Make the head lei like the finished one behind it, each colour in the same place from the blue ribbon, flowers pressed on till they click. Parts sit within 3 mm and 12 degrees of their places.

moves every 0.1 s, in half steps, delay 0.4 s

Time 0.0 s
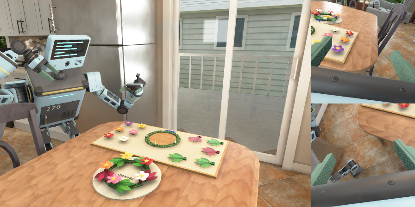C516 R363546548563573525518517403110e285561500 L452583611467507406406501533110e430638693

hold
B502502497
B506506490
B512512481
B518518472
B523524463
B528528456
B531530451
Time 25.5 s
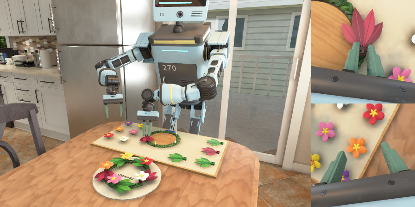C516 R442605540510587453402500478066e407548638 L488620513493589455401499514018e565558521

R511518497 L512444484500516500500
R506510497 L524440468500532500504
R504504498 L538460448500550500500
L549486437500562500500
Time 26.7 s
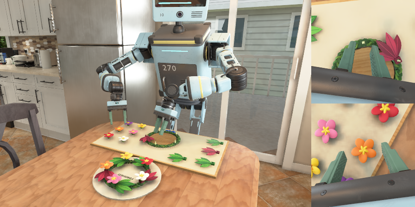C516 R448613538510587453402500478066e410554634 L504608492463588470437500577028e599542506

L540500455499550501500
L538502458499550501500
L540506458500550500500
L542508457500550500500e489532506
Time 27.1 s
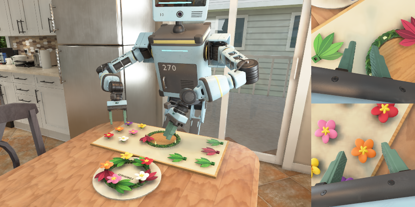C516 R448613538510587453402500479066e410554634 L514608482454588487472500596028e610534506

L540516461500548503500e479542508
L539524465501544501500e466534505
L530522473500534500500
L519518482499524501500
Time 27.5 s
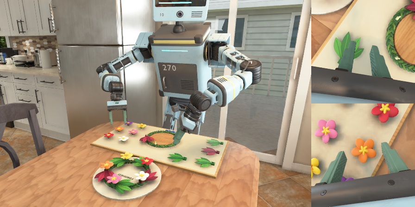C516 R448613538510587453402500478066e410554634 L523608472452588504509500600028e612536506

L509510490499512501500
L504506496499504499500
hold
hold
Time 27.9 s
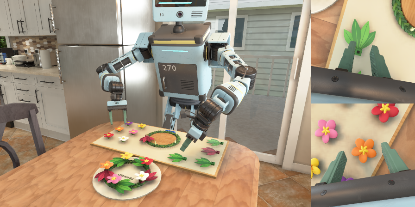C516 R448613538510587453402500478066e410554634 L531612464455587520539499592028e606542507

L497508500
L494518500
L493528502
L496530502
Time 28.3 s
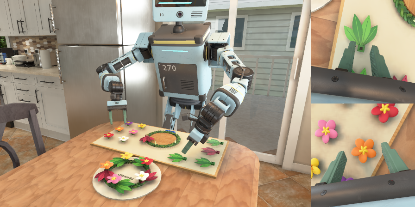C516 R448613538510587453402500478066e410554634 L532614463456587522544500590028e603543507

L497530503
L499524501
L500516500
L500510500
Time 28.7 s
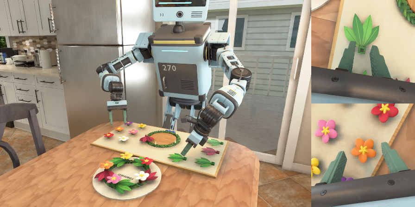C516 R448613538510587453402500479066e410554634 L531617463456587522544500590028e601545508

hold
hold
L500500500500500500484
hold
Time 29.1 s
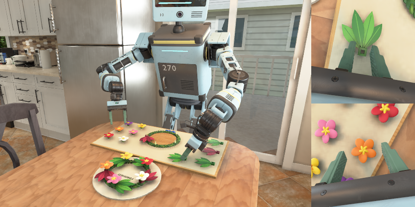C516 R448613538510587453402500479066e410554634 L530622463456587522544500590028e598548509

hold
hold
hold
L500500500500500500496
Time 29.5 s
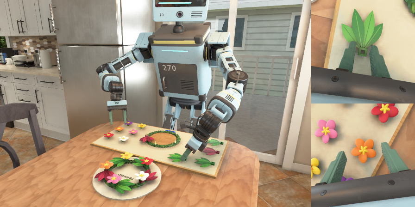C516 R448613538510587453402500478066e410554634 L531623463456587522544500590020e598548509

hold
hold
L500480500
L499456501500498500496
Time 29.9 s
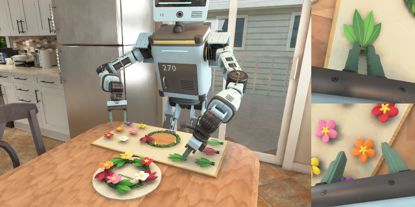C516 R448613538510587453402500478066e410554634 L530623463456587522544500590015e598548509

L492434517500494500508
L487428542500488500500
L478450569500480500500
L471478589501474501500
L464496602501470501500
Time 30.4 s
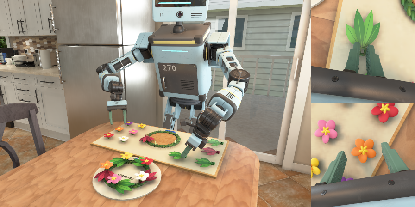C516 R448613538510587453402500478066e410554634 L530618463456587521544500590013e601546508

L463498607501468501500
L462500611501468501500
L465500611500468500500
L464504608501470499500
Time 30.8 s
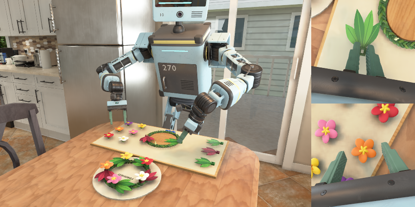C516 R448613538510587453402500478066e410554634 L526608477453587514531501595013e615540508

L466510604503470500500
L472516588501472501500
L477516571499478501500
L484516548500484500500
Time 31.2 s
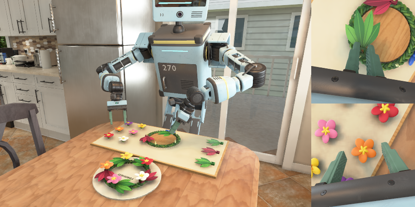C516 R448613538510587453402500478066e410554634 L518608500451587503507501600013e619540509

L489514530500490500500e482518505
L495508514
L499502504500498500500
hold
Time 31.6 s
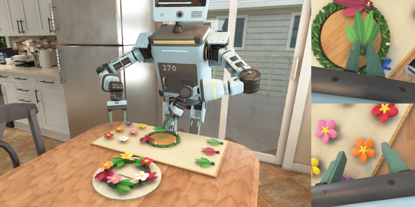C516 R448613538510587453402500479066e410554634 L512611520451587493488501599013e613548511

hold
R501510496 L491500510
R501518493 L481502521
R502526491 L473502530
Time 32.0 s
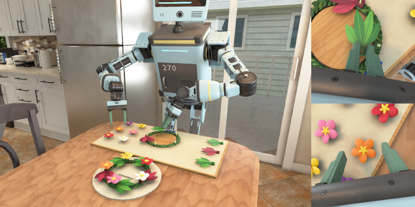C516 R448613538510587453402500479066e410554634 L511612524451587491483501599013e611550511

R501530493 L472502531501500501500
R503530497 L479506527
R500524500 L487510518
R500514500 L493512507
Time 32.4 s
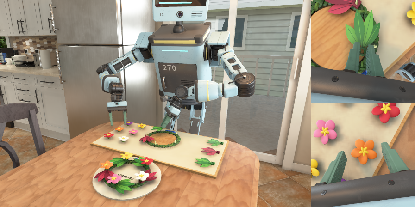C516 R448615537510587453402500478066e411555634 L509613527451587491483500599013e609552512

R500508500500500500480 L499514501
R500504500 L500518500
L500518500
L500518500
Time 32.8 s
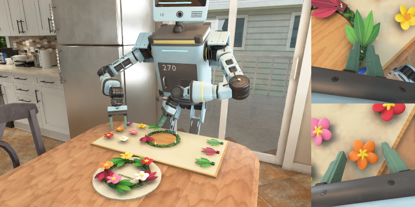C516 R448621536510587453402500478066e413557633 L504614532451587492483500599013e603555513

L500516500499500501500e500502500
L500514500
R500502500500502500490 L500516500
hold
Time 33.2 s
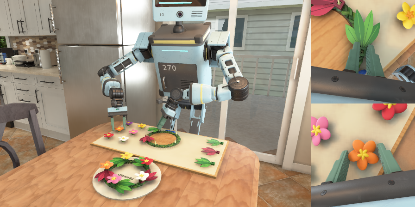C516 R449622536511587453402500478053e413558633 L504617532451587492483500599013e603557514

hold
hold
hold
R500488500 L500502500501500499510
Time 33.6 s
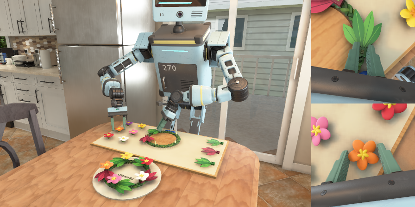C516 R449622536510587452402500479052e413558633 L504620532450586491483500599015e603558514

R500472500 L500500500501500499509
R503452497
R512444495e490476491 L500496500
R536448487 L500478500
R560460479 L503458497500498500500
R575480473 L519446488500482500500
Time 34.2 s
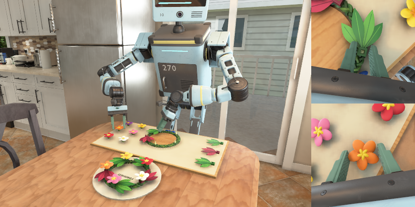C516 R448619536510587452402500479052e412557633 L504620532451587492483500599025e603558514

R581494470 L539444478500462500504
R583502470 L558462469500446497500
R579506472 L572488462500436497500e539510511
R574510475500502500500 L576500461501430499500e539514514
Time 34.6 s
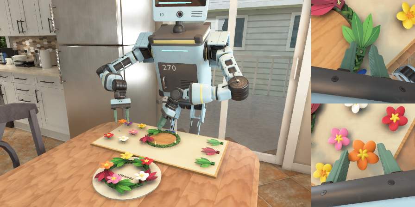C516 R456609534510587452402500479052e412555628 L504615532451586491482500598024e603556513

R564512477 L577502462501428499500e532514515
R550512483 L577500462500430497500
R538512488 L579502463503430497500
R526510492 L577502465503430497500
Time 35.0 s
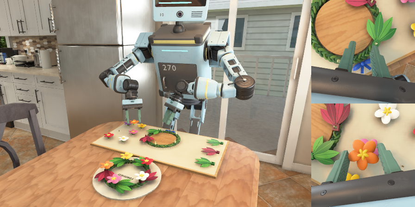C516 R473608527510587452402500480052e420562616 L516608526458587474448500585028e611556514

R517508493 L579502466501430499500
R508504497 L579500466501428499500e525500509
L579500469501430499500e521478495
L579500469501430499500e521464486
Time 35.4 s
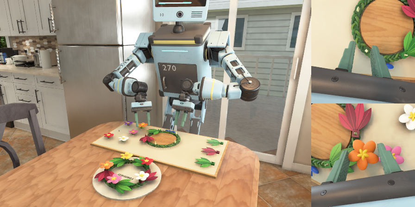C516 R485611523509587452402500481052e428567608 L533608517478588458411500546028e619559517

L579500469503430500500e523462486
Re497494497 L578500471503430500500e525468493
L576502472503430500500e530480503
L575504473501430501500e532488510
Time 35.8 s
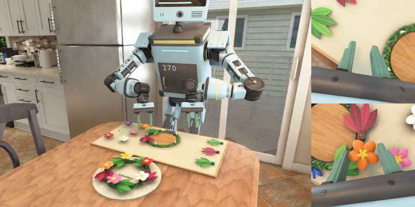C516 R487611523510587452402500480052e429568607 L550608510502589454400500495028e624558519

L571512478501434501500
L558516480501444501500
L547522483501456501500
L532522488500470500500
